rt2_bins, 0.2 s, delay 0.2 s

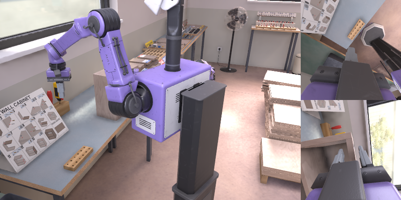R 620 -207 1092, 77 64 -1, 1 0 100, 47. L 461 280 1170, 0 0 -100, -67 -74 1, 0. Base. Camera -581 837 1663, 61 -68 -42, -74 -67 1

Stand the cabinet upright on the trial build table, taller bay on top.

0 100 120 128 128 129 129 127 128 128 128 128 128 128 255 128 128 128
